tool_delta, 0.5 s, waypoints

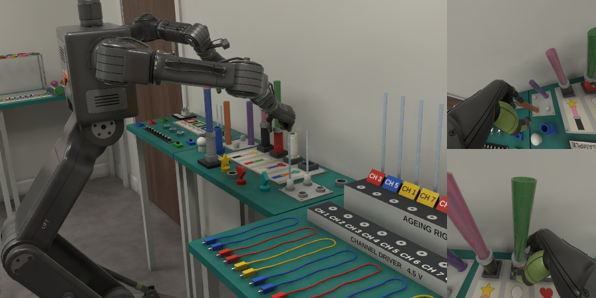R 160 493 1732, -14 84 52, 97 1 25, 25, tips 15 19 124, 16 74 126, 6 44 74, -10 41 66, -21 39 60. L -21 366 1839, 0 100 0, -61 0 -79, 20, tips 15 -22 124, 15 -72 125, 7 -44 74, -10 -40 66, -21 -39 60. Base. Camera 1352, -2 31 95, 100 6 0

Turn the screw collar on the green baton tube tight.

R501502499512500479493t500505500i499494500m500500500r500500499l500500500 L499499500500500500499t500500500i500501500m500500500r500500500l500500500 B500500500
